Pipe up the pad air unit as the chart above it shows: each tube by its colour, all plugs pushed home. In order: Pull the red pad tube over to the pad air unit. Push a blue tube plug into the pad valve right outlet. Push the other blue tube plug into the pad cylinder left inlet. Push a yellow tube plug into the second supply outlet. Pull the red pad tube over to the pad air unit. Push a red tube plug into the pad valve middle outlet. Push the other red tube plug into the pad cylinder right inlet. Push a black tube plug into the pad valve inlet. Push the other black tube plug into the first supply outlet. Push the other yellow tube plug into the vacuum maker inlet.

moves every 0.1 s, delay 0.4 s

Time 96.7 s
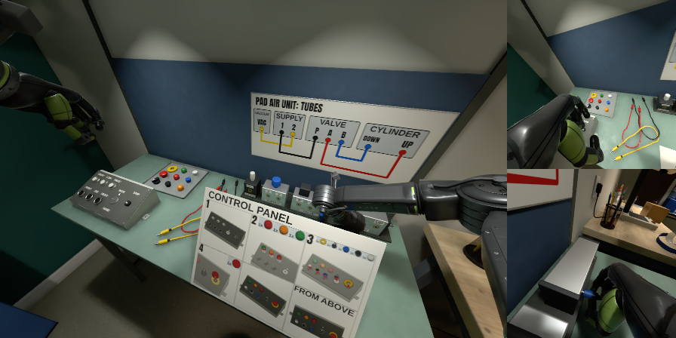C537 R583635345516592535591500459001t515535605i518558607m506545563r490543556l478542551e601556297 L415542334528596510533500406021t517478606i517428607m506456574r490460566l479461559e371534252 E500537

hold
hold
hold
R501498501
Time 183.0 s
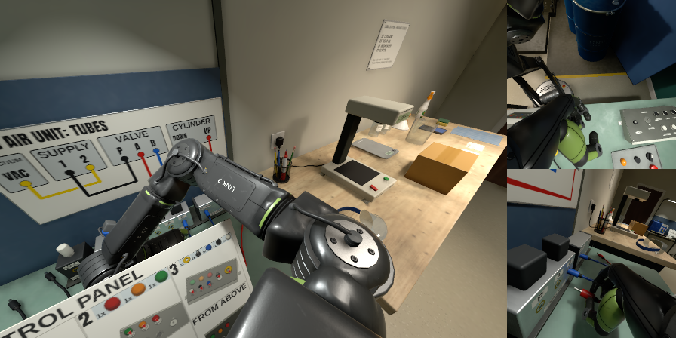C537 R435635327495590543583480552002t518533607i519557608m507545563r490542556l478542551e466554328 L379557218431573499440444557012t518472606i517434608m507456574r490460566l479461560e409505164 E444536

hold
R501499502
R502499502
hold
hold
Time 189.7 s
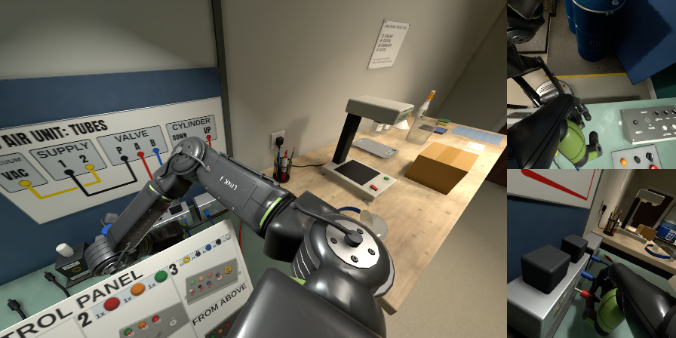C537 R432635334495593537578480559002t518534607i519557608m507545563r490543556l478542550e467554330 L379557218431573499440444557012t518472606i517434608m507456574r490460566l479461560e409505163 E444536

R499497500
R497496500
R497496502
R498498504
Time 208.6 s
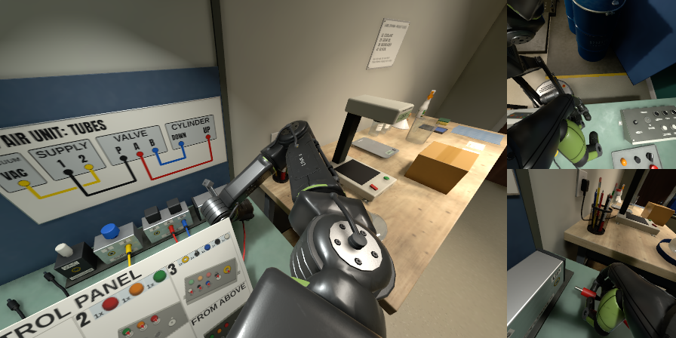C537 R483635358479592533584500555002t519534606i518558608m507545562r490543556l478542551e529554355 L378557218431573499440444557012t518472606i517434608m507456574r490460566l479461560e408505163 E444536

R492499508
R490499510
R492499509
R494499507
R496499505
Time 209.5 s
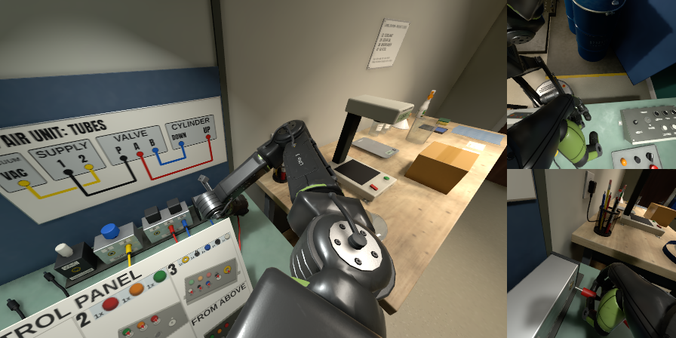C537 R478635364479592532584500555002t519534606i518558608m507545562r490543556l478542551e527554355 L378557218431573499440444557012t518472606i517434608m507456574r490460566l479461560e408505163 E444536

hold
hold
hold
hold
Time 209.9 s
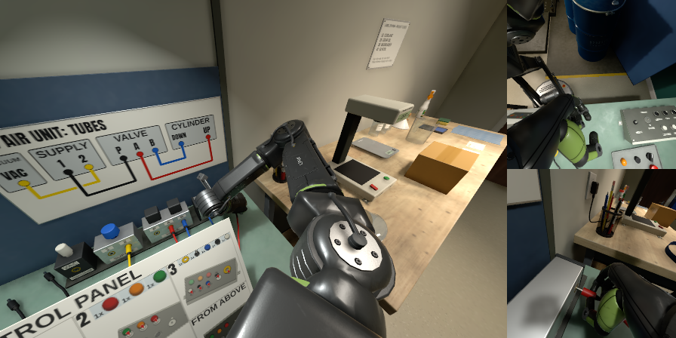C537 R476635366479592532584500555002t518534606i518558608m507545562r490543556l478542551e526554355 L378557218431573499440444557012t518472606i517434608m507456574r490460566l479461560e408505163 E444536

hold
R500497501500498501500
R499496502500497501500
R498497504500498500500t500509496i502490494e503503500
R497498505t501511495i503488493e501505500
R496498505499501499500t502513493i503486491e498504500
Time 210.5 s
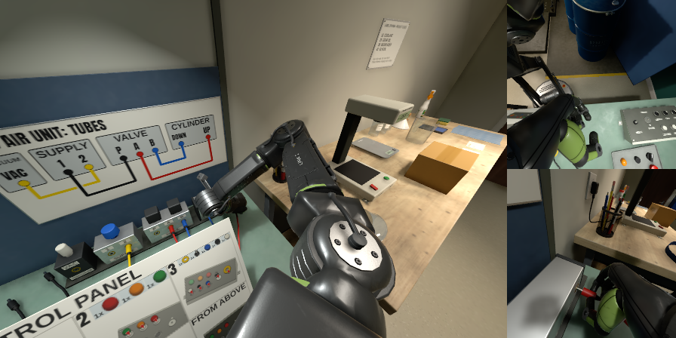C537 R476635366479592533584500555002t518534606i518558608m507545562r490543556l478542551e526554355 L378557218431573499440444557012t518472606i517434608m507456574r490460566l479461560e408505163 E444536

R495498503497502498500t502515492i502484490e495501500
R495497504498498499500t502517491i498481487
R498498505500494500500t504518490i503480486
R498499506504495503500t505518490
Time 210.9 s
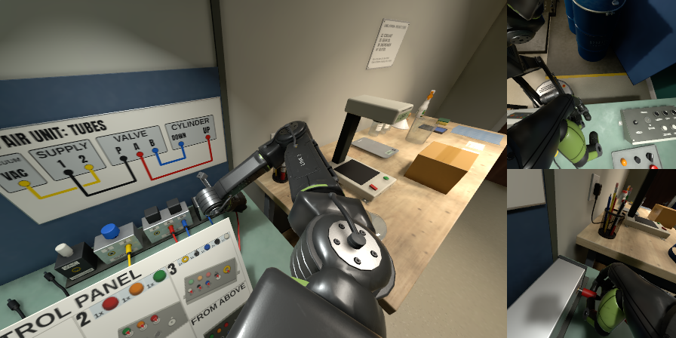C537 R476634368478592532582500557002t518534606i520558608m507545562r490543556l478542551e527555355 L378557219431573499440444557012t518472606i517434608m507456574r490460566l479461560e408505164 E444536

R496500506506499504500
R495500506504503503500
R493500506502506502500
R494499505499503500500
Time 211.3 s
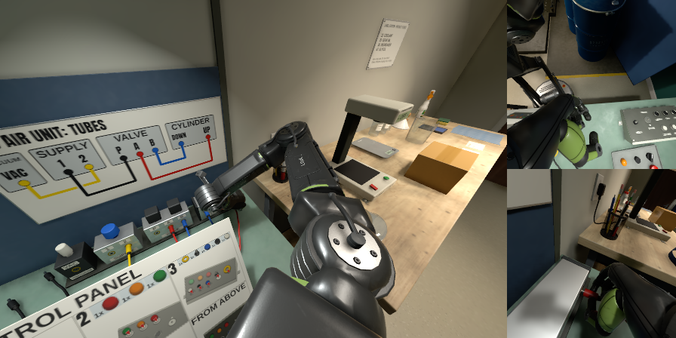C537 R475634369479594529581500559001t516535605i518558608m507545562r490543556l478542551e528555356 L378557219431573499440444557012t518472606i517434608m507456574r490460566l479461560e408505164 E444536

R496498505497498499500
hold
R497498504
hold
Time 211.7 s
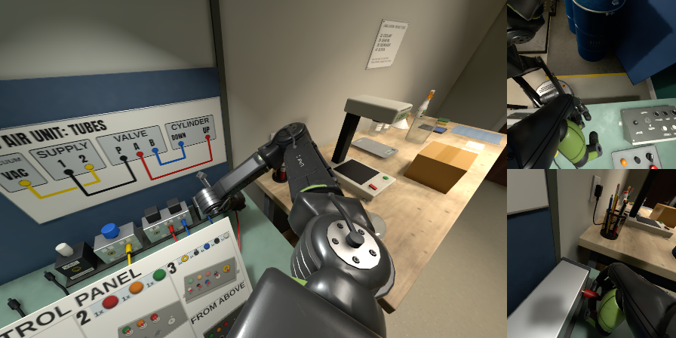C537 R474634370477591535583500556001t515535605i518558608m507545562r490543556l478542551e526556356 L378557219431573499440444557012t518472606i517434608m507456574r490460566l479461560e408505164 E444536

hold
R500498500
R501498497
R501498497
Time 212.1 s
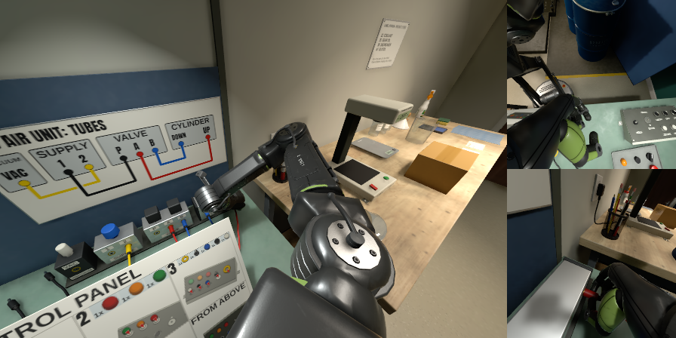C537 R474634370477592532582500558001t516535605i518558608m507545562r490543556l478542551e527555356 L378557219431573499440444557012t518472606i517434608m507456574r490460566l479461560e408505164 E444536

hold
R501498498t504515493i503484489
Rt504510496i503488493m500501499r499501499l500500499
R501498498500500499500t502506498i501492496
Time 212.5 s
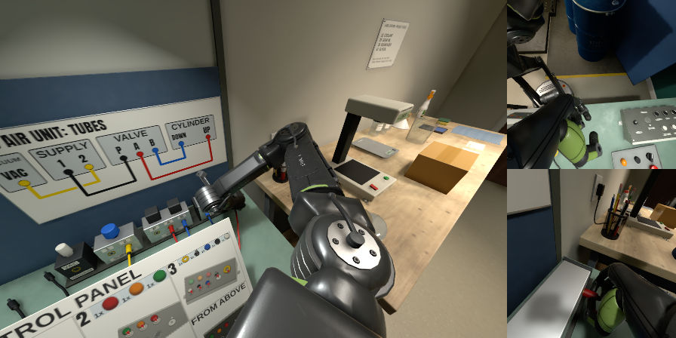C537 R474634369477592532582500557001t517535605i518558608m507545562r490543556l478542551e528556355 L378557219431573499440444557012t518472606i517434608m507456574r490460566l479461560e408505164 E444536

R500498499t500502499i499496498m500500499r500500499l501500500
Rt498499500i497500499m500499501r501499501l500500501
Rt499497500i499503499
Rt499495500i499504499
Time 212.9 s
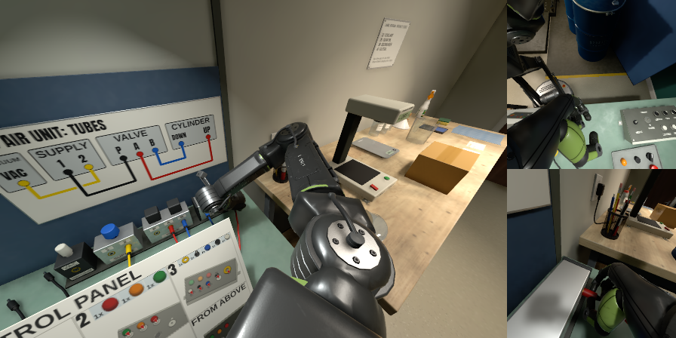C537 R475634369477592532582500558002t518535605i521558608m507545562r490543556l478542550e528556355 L378557218431573499440444557012t518472606i517434608m507456574r490460566l479461560e408505163 E444536

Rt499491501i498509499m500499505r500499502l500500502
Rt500494501m500498507r500498506l501498503
Rt500498500i499504499m500498508r499499505l501497506
R500498499m500500506r499499503l501499503
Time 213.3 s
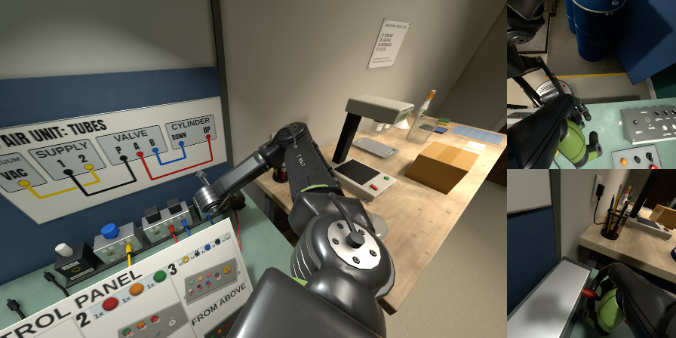C537 R475634369478592532582500558004t517533606i519560609m507545562r491543556l478542551e528555355 L378557218431573499440444557012t518472606i517434608m507456574r490460566l479461560e408505163 E444536

R500491498i500499500m500501504r500500502l501498503
R500483495m500501503r500500502l501499503
R497474489501499501500r500500502
R492466482r500500502l500500502
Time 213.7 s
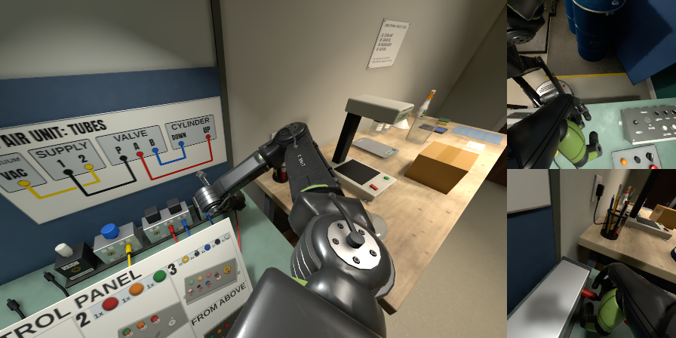C537 R475634369478592532582500558015t517526607i517568608m507543569r490541561l478540554e528555355 L378557218431573499440444557012t518472606i517434608m507456574r490460566l479461560e408505163 E444536

R486465474501498501500r500500502e485485499
R480467468501497501500r500500502l500500501
R477467464501497501500
R477468464501497500500e463474493
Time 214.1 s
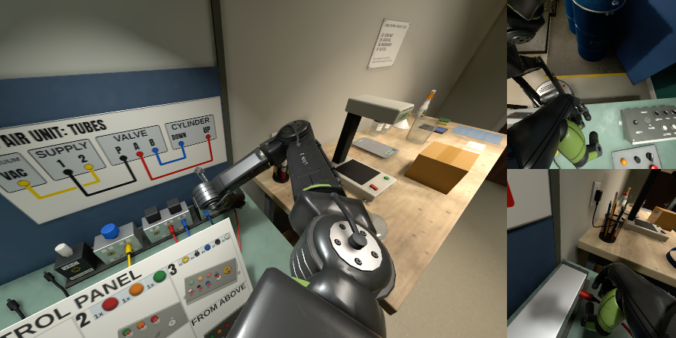C537 R474627367477592532581500558014t517527606i517567608m507543574r490541563l479539558e529553355 L378557218431573499440444557012t518472606i517434608m507456574r490460566l479461560e408505163 E444536

R478470465502497501500e461462488
R481472468502497501500e464459483
R487479476e474471485
R491486485500499500500e484481489
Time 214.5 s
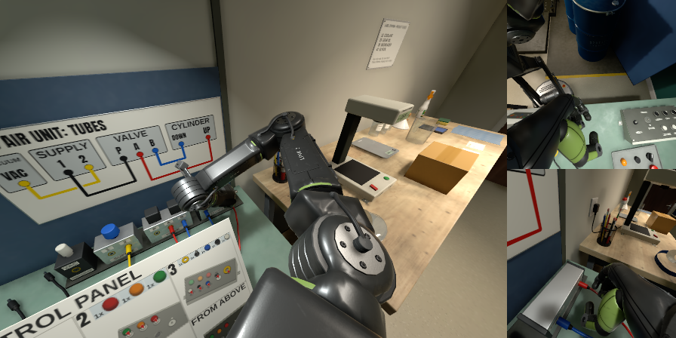C537 R466613354474591532579501561014t517527606i517567608m507543574r490541566l479539559e520547354 L378557218431573499440444557012t518472606i517434608m507456574r490460566l479461560e408505164 E444536

R496493493e493489494
hold
hold
hold
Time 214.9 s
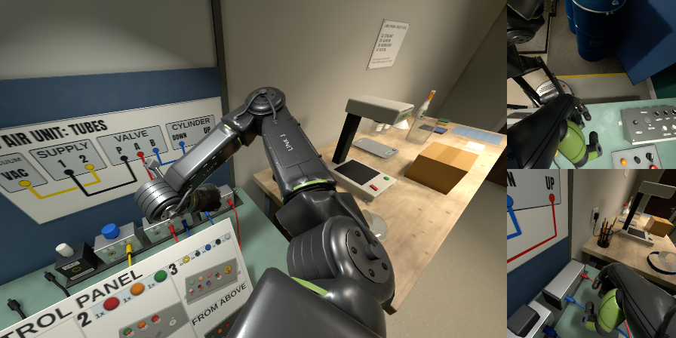C537 R458601341472590534577499564014t517527606i517567608m507543574r490541566l479539559e506532349 L379557218431573499440444557012t518472606i517434608m507456574r490460566l479461560e409505164 E444536

hold
hold
B502502504
B509507516
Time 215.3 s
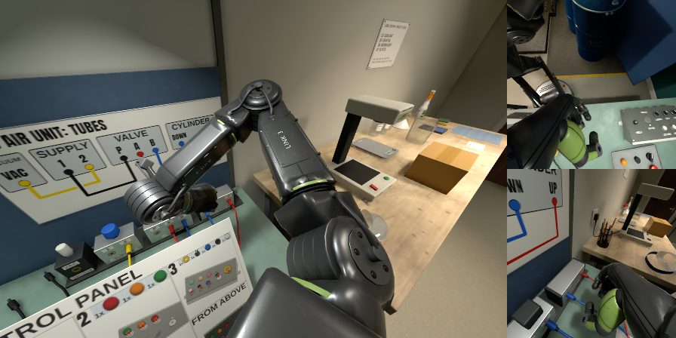C537 R456600339472590533576500565014t517527606i517567608m507543574r490541566l479539559e504529347 L378557218431573499440444557012t518472606i517434608m507456574r490460566l479461560e409505163 E444536

B517514531
B525521546
B531527557
B535531566
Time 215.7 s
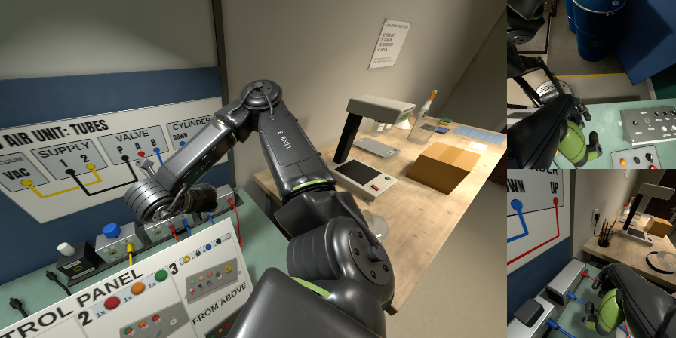C537 R456600339472590533576500565014t517527606i517567608m507543574r490541566l479539559e504529347 L378556218431572499440444557012t518472606i517434608m507456574r490460566l479461560e408505164 E444536

R498499499500500500500 B535531567
B534530565
B530526557
B525521547
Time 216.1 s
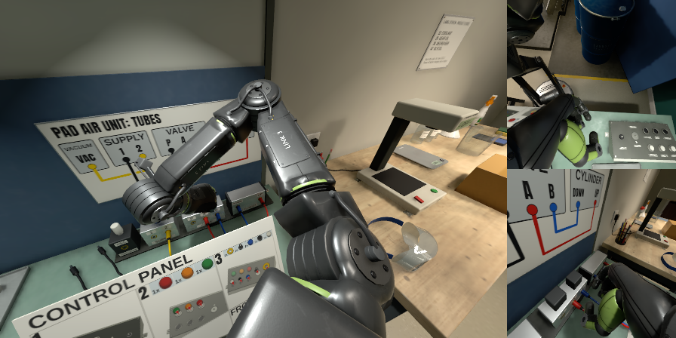C537 R455600338472590533576500565014t517527606i517567608m507543574r490541566l479539559e508529346 L378557218431573499440444557012t518472606i517434608m507456574r490460566l479461560e409505165 E444536

B517515533
B508507516
hold
hold
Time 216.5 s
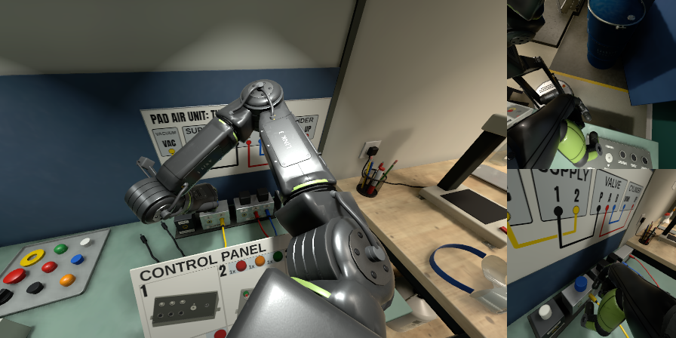C537 R457600339472590533576500565014t517527606i517567608m507543574r490541566l479539559e510529347 L379557218431573499440444557012t518472606i517434608m507456574r490460566l479461560e411505165 E444536

hold
hold
hold
hold
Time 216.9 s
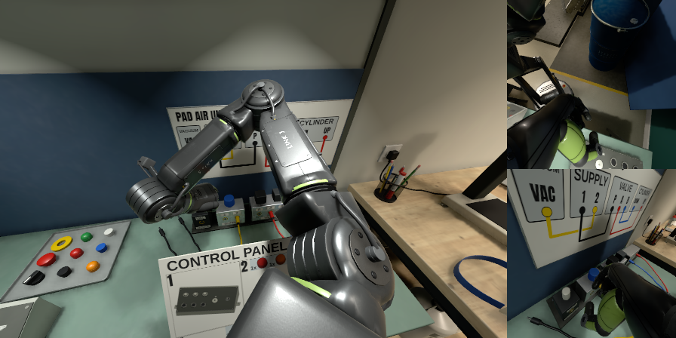C537 R457600339472590533576500565014t517527606i517567608m507543574r490541566l479539559e506529348 L380557218431573499440444557012t518472606i517434608m507456574r490460566l479461560e410505164 E444536

hold
hold
hold
R495503500
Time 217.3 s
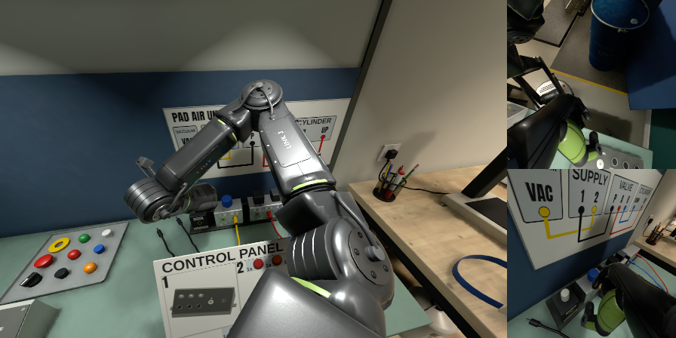C537 R456600339472590533576500565014t517527606i517567608m507543574r490541566l479539559e504529347 L378557219431573499440444557012t518472606i517434608m507456574r490460566l479461560e409505164 E444536

R486509500500499500500
R476516500
R468522501500498500500
R462525501
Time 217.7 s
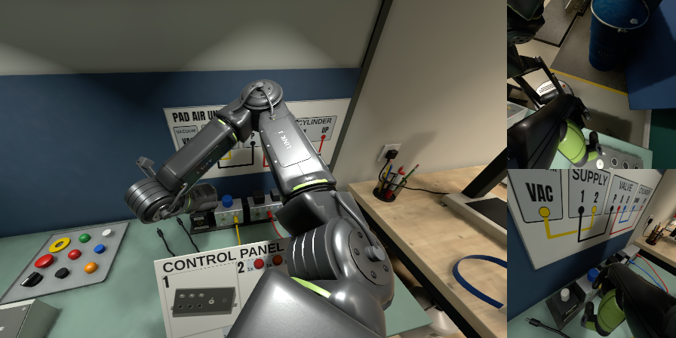C537 R456600339472590533576500565014t517527606i517567608m507543574r490541566l479539559e504529347 L379557218431573499440444557012t518472606i517434608m507456574r490460566l479461560e408505163 E444536

R461526501500497500500
R460527501
R461527501500497501500
R461528501500497501500
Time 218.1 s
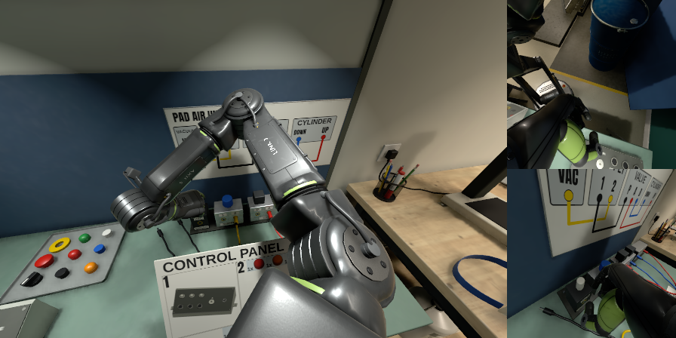C537 R444608339472590532575500566014t517527606i517567608m507543574r490541566l479539559e495533345 L378557218431573499440444557012t518472606i517434608m507456574r490460566l479461560e409505164 E444536

R464530501500498501500
R471532501500498501500
R479532501500498501500
R488527501
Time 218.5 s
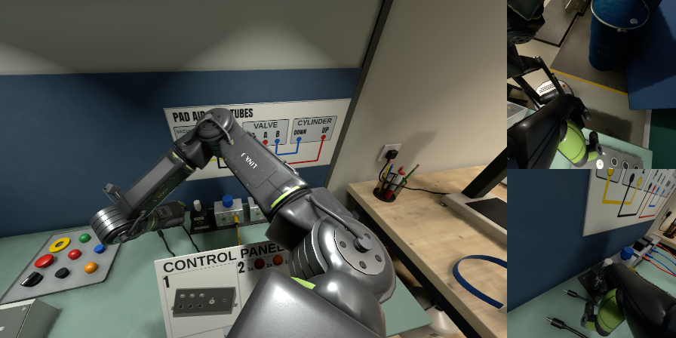C537 R426621340471590531572500569014t517527606i517567608m507543574r490541566l479539559e480542339 L379557218431573499440444557012t518472606i517434608m507456574r490460566l479461560e409505163 E444536

R496518500
R500508500
hold
hold
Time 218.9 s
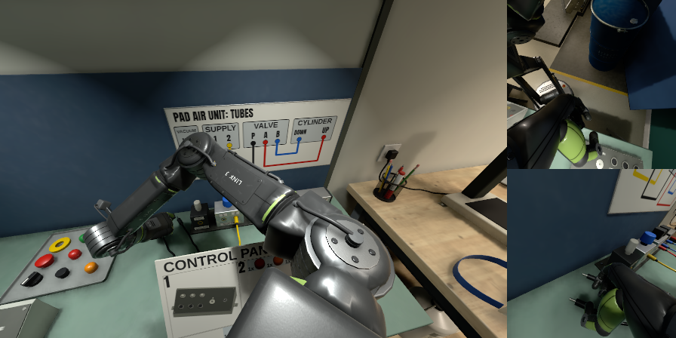C537 R414635340470590531571500571014t517527606i517567608m507543574r490541566l479539559e470553333 L379557218431573499440444557012t518472606i517434608m507456574r490460566l479461560e409505163 E444536

hold
R501499500
hold
R502499501
hold
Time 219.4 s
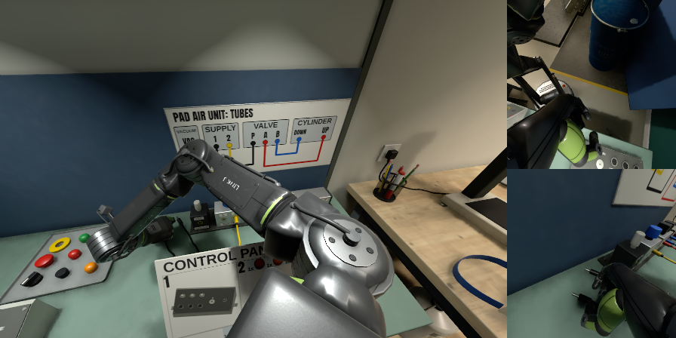C537 R413638340469590531571500571014t517527606i517567608m507543574r490541566l479539559e469557331 L379557218431573499440444557012t518472606i517434608m507456574r490460566l479461560e409505163 E444536

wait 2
R500503500
R499508501500501500500
R499513501e497517497
R499515501500501500500e499520498
R500512501e499516498
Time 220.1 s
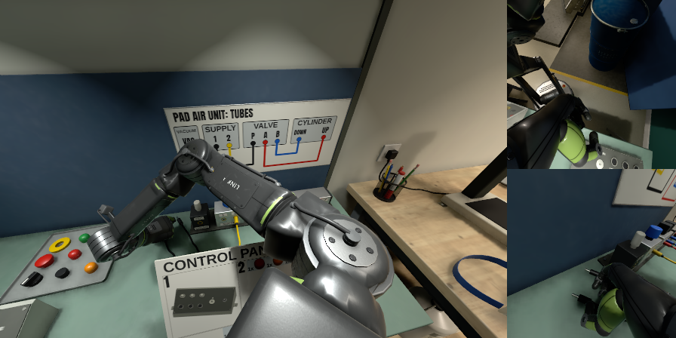C537 R413639341469590531571500571014t517527606i517567608m507543574r490541566l479539559e469557332 L379557218431573499440444557012t518472606i517434608m507456574r490460566l479461560e409505163 E444536

R500507500e499511498
R501503500500500500500e500506499
Re501504500
Ri500501500
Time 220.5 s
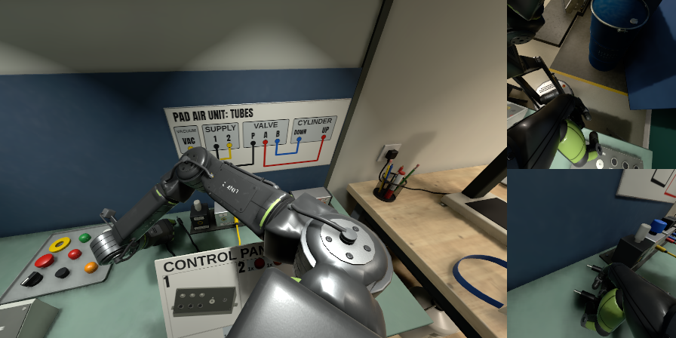C537 R412643341470590531571500570014t517527606i517567608m507543574r490541566l479539559e468562331 L379557218431573499440444557012t518472606i517434608m507456574r490460566l479461560e409505164 E444536

Rt500499502
Rt500504502i500496501
R502502500
R502501500t500504501
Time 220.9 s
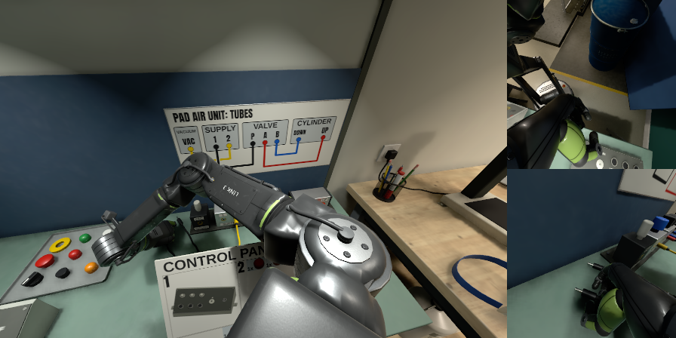C537 R412645342470590531572500570013t517527605i517567607m507543574r490541566l479539559e468565331 L379557218431573499440444557012t518472606i517434608m507456574r490460566l479461560e409505164 E444536

R502501501i501495500
Ri501495500
R502500501t500502500i501495500
Rt500502500i500495500
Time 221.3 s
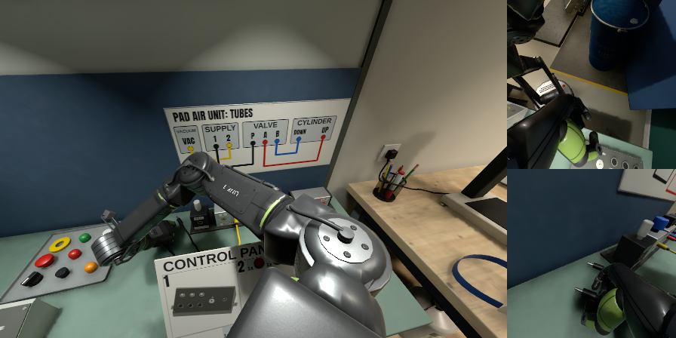C537 R412645341470590531572500570010t518529606i517565608m507543574r490541566l479539559e468565331 L378557219431573499440444557012t518472606i517434608m507456574r490460566l479461560e409505164 E444536

Rt500501500i500499500
Rt500506497i501493496m500500499r500500499l500500499
Rt502514492i503486491m500500497r500500497l500500497
Rt502517490i504484489l501500497
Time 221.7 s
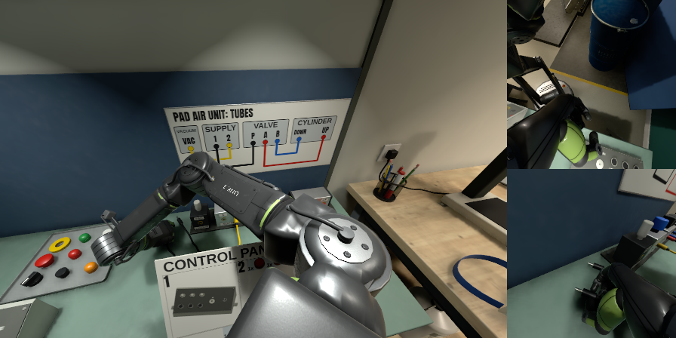C537 R412645341470590531572500570005t518532606i518560608m507543574r490541566l479539559e468565331 L379557218431573499440444557012t518472606i517434608m507456574r490460566l479461560e409505164 E444536

R502500500t501512494i502489493m500500497r500500497l501501497
Rt500506497i501493496m500500497r500500497l501501497
R501500499m500500497
Rt501509496i502491495m500500497r500500497l500500498
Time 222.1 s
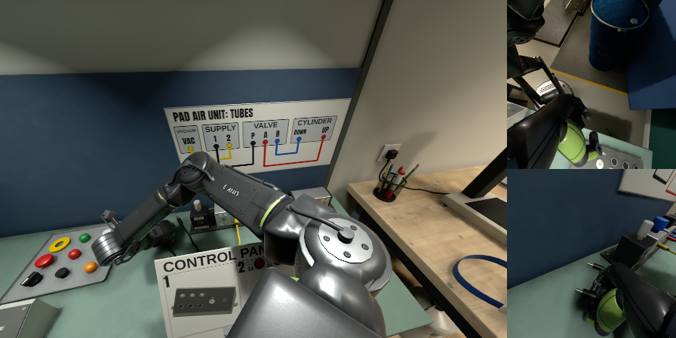C537 R412645341470590531572500570002t518534605i519557607m507543573r490541565l479539558e468565331 L379557218431573499440444557012t518472606i517434608m507456574r490460566l479461560e409505164 E444536

Rt501511495i503488494m500500497l500500498
Rt501513493i503486492m500500497r500501497l500500498
Rt501514492i500485490m500500497l500501498
Rt502517490i497484489m500500497
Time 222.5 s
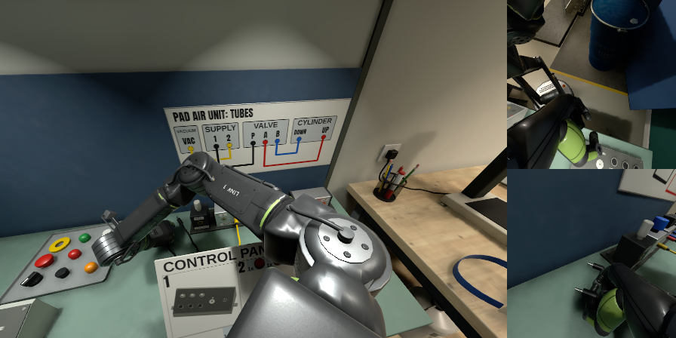C537 R412645341470590531572500570001t518534605i518558607m507544569r490541561l479540555e468565331 L379557218431573499440444557012t518472606i517434608m507456574r490460566l479461560e409505164 E444536

Ri502482489m500501498r499501498
Rl500501499
Ri503483489m500501499r500501499
hold
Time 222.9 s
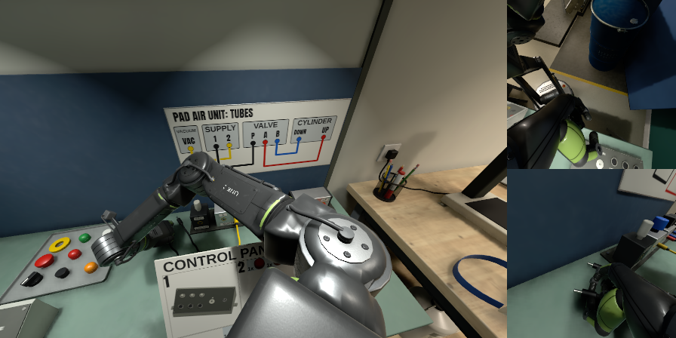C537 R412645341470590531572500570001t518535605i521557607m507544565r490541558l479540552e468565331 L379557218431573499440444557012t518472606i517434608m507456574r490460566l479461560e409505163 E444536

R503497500
R505489499500501500500
R509478497501503500500t502514492i503486491r499501499
R516467493502506499500t502509495i502490494m500501499l500501499
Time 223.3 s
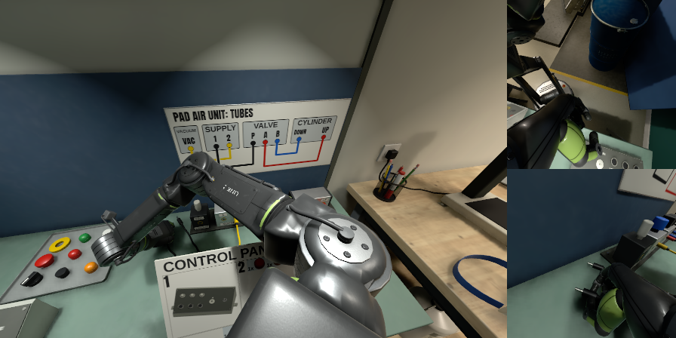C537 R412645341470590531572500570001t518535605i519557607m507545563r490542556l478541551e468565331 L379557218431573499440444557012t518472606i517434608m507456574r490460566l479461560e409505164 E444536

R525460491503510497500t501507497i501492496
R532459490503513495500t501509495i502490494e505473504
R538463491503514494500t501511494i502487493e503466500
R543471493504515494500t501513492i503486491m500499501l500499501e505467500
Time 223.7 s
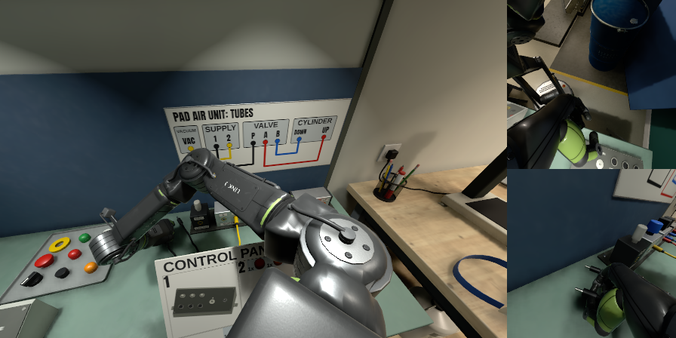C537 R414641340471590532573499568001t518535605i519557607m507545563r490543556l478542551e470562332 L379557218431573499440444557012t518472606i517434608m507456574r490460566l479461560e409505163 E444536

R548480496503515494500t502515491i502484489e508473502
R552486500503516494500t503517489i499483488e513480507
R554492502502515494500i502483489l501500500e518490512
R556496504502513495500t503517490
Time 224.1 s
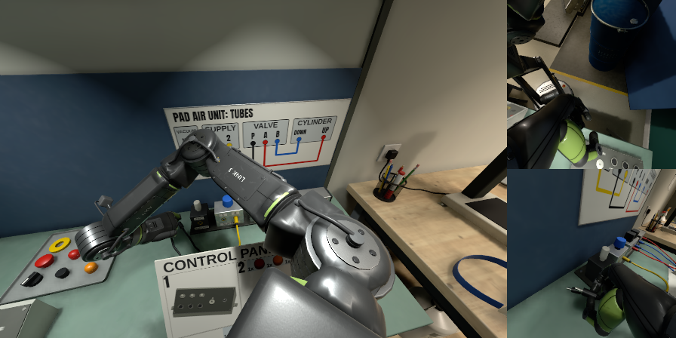C537 R427624337482590540584492554002t518535605i520558607m507546562r490543555l478543550e472549334 L379557218431573499440444557012t518472606i517434608m507456574r490460566l479461560e409505163 E444536

R556499505501511496500
R556501507500508498500
R557503508500506499500
R556505507500506500500t501515492i503484491
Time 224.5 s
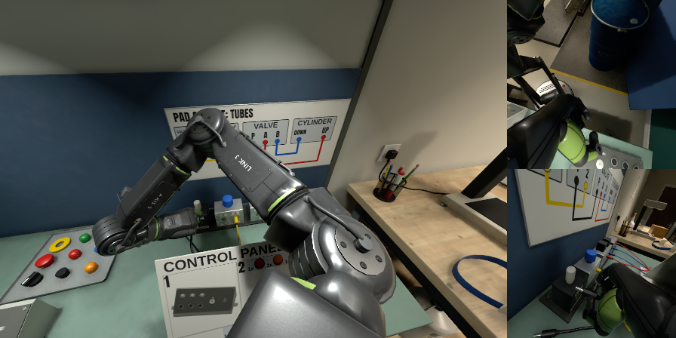C537 R450618336499589546593483534001t518535605i519557607m507545563r489543555l478542551e478540337 L379557218431573499440444557012t518472606i517434608m507456574r490460566l479461560e409505164 E444536

R554508506500505500500t501517490i504483489
R552513504500503499500
R547519501500502499500
R540525498
